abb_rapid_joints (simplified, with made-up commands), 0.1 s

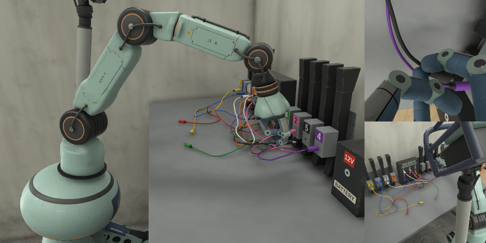R joints 23 21 80 5 53 -4, 550 -231 100, 24 -10 -96, 90 -35 26, 13, tips 0 28 102, 8 -1 135, -8 -2 135. Torso joints 140. Base. Camera 202 -946 447, 9 94 -33, 99 -12 -6
MoveAbsJ [23.4,21.0,79.9,5.4,53.3,-3.7], v10, fine, tool0;
g_MoveTo 13.4;
Set_thumb [0.0,28.1,102.3];
Set_index [8.2,-0.6,135.3];
Set_middle [-7.7,-1.6,135.1];
Set_torso [139.7];
Set_base [0.0,0.0,0.0];

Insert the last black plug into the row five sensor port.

MoveAbsJ [23.3,22.7,77.4,7.6,55.8,-13.0], v100, fine, tool0;
g_MoveTo 14.3;
Set_thumb [0.0,28.0,102.4];
Set_index [-8.0,-2.4,125.0];
Set_middle [8.1,-3.0,124.8];
